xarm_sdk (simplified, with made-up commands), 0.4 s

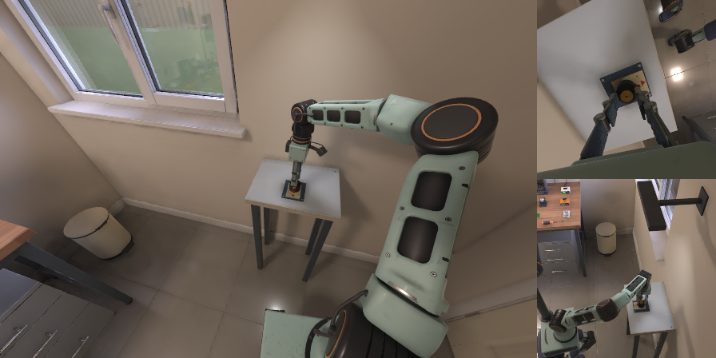R 564 102 76, 1 0 -100, -97 24 0, 36. Base. Camera 2 146 585, 73 9 -68, 13 -99 0
arm.set_servo_cartesian([563.6, 102.4, 76.4, -179.7, 0.1, -103.7])
arm.set_gripper_position(225)
base.move(0.0, 0.0, 0.0)

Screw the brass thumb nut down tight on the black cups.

arm.set_servo_cartesian([563.8, 102.0, 75.8, -179.6, 0.0, -54.4])
base.move(0.2, 0.0, 0.0)
